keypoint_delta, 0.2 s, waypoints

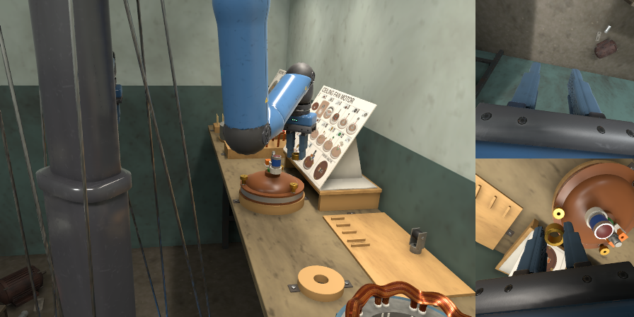R 179 331 1042, 3 100 5, -87 1 50, 26. L -442 297 1288, -5 97 25, -98 -1 -19, 40. Base. Camera 515, 1 32 95, 100 -2 0

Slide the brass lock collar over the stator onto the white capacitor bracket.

R470483546496499515502499498 L498501500502499501502499500
